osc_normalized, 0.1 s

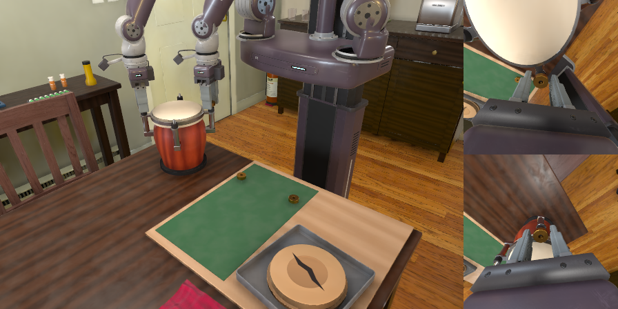R 473 -266 214, 1 0 -100, -37 -93 0, 38. L 310 -137 214, -1 0 -100, -89 -45 1, 38. Base. Camera 895 634 597, -56 -65 -51, -75 67 -3

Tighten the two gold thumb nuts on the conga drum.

[0.000, 0.000, 0.000, 0.000, 0.000, 0.000, 0.20, -0.006, 0.007, -0.003, 0.000, 0.000, 0.000, 0.20, 0.000, 0.000, 0.000]
